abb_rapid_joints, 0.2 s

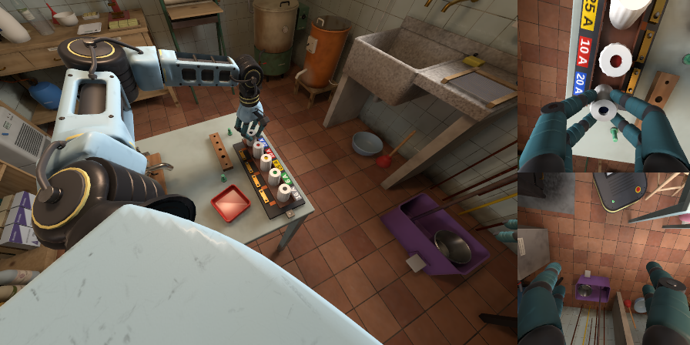R joints 113 77 -91 117 105 -106 -25, 388 -322 255, 0 0 -100, 38 93 0, 112, tips 19 -66 131, 19 66 131, -19 66 131, -19 -66 131. L joints 106 63 -117 98 -85 76 -166, 481 334 86, 0 0 -100, -95 32 0, 16, tips 19 16 130, 19 -17 131, -19 -16 131, -19 17 131. Torso joints 710. Base. Head 35 57. Camera 111 39 547, 44 31 -84, 57 -82 0
T_ROB_R: MoveAbsJ [112.9,76.9,-90.9,117.3,104.7,-106.4,-25.3], vmax, fine, tool0;
T_ROB_R: g_MoveTo 111.7;
T_ROB_R: Set_thumb [18.6,-65.9,131.2];
T_ROB_R: Set_index [18.6,65.7,131.2];
T_ROB_R: Set_middle [-18.6,65.7,131.2];
T_ROB_R: Set_ring [-18.6,-65.7,131.2];
T_ROB_L: MoveAbsJ [105.9,63.4,-117.1,98.2,-84.8,76.2,-165.9], vmax, fine, tool0;
T_ROB_L: g_MoveTo 16.1;
T_ROB_L: Set_thumb [19.0,15.8,130.0];
T_ROB_L: Set_index [18.6,-16.5,130.6];
T_ROB_L: Set_middle [-18.6,-16.4,130.7];
T_ROB_L: Set_ring [-18.6,16.9,130.6];
Set_torso [710.4];
Set_base [0.0,0.0,0.0];
Set_head [35.0,57.0];

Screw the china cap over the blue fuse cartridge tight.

T_ROB_L: MoveAbsJ [105.9,63.3,-117.0,98.0,-84.7,76.4,-160.1], vmax, fine, tool0;
T_ROB_L: g_MoveTo 1.8;
T_ROB_L: Set_thumb [19.0,14.8,129.0];
T_ROB_L: Set_index [18.6,-13.5,129.6];
T_ROB_L: Set_middle [-18.6,-13.4,129.7];
T_ROB_L: Set_ring [-18.6,14.9,129.6];
Set_base [0.1,-0.1,0.0];
